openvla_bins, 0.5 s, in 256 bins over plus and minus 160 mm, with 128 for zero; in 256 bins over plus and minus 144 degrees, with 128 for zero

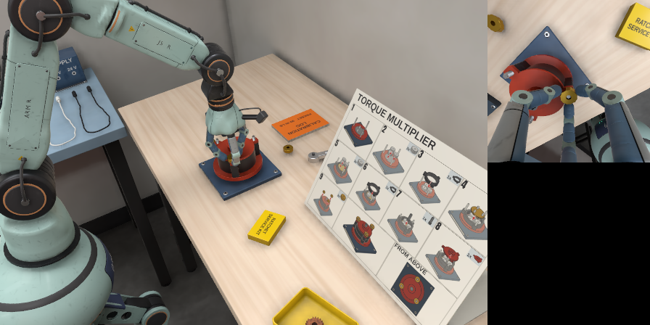R -29 -17 1148, 14 77 62, -66 54 -52, 27, tips 0 -22 146, 18 11 146, -18 11 146. Base. Camera 791, -14 -77 -62

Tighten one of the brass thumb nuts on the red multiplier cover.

128 128 127 120 84 93 59 128 128 128 129 129 128 127 128 128 128 128 128
